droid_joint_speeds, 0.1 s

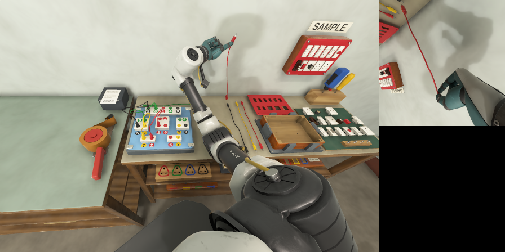R joints 43 25 84 -58 -77 -71, 491 -581 348, -29 -88 37, 74 -45 -50, 0, tips 15 37 124, 16 55 125, 6 44 68, -10 41 60, -21 41 55. Torso joints 284. Base. Head -38 46. Camera 97 -53 578, 48 -42 -77, -61 -79 5

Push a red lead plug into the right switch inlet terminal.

[-0.58, 0.43, 1.01, 0.37, -0.76, -0.52, 1.00, 0.000, 0.012, 0.001, 0.000, 0.000, 0.000, 0.000, 0.000, 0.000, 0.000, 0.000, 0.000, 0.000, 0.000, 0.000, 0.000, 0.000, 0.000, 0.00, 0.00, 0.00]
